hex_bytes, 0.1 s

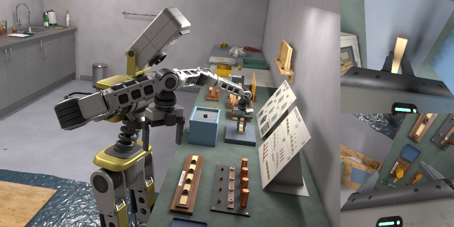R 6 482 1055, 0 100 0, 85 0 53, 110. L 456 764 1941, 0 100 0, -98 0 18, 22. Base. Camera 810, 2 34 94, 100 -6 0

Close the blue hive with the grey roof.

8008008008008008000007FF80078D800800800FEE800800800
